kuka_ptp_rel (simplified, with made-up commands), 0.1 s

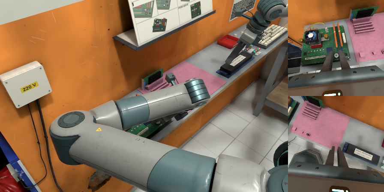R joints 110 76 -104 134 -97 75 44, 500 -359 980, 33 9 -94, 26 -97 0, 12. L joints 82 24 -96 134 -134 100 107, 533 55 893, 56 0 -83, -1 -100 0, 25. Torso joints 666. Base. Camera 122 486 1533, 56 -50 -66, -68 -73 -2

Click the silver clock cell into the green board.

L: PTP_REL {A1 -0.03, A2 0.24, A3 0.29, A4 -0.08, A5 0.38, A6 -0.42, A7 -0.16}
L: GRIP(0.0)
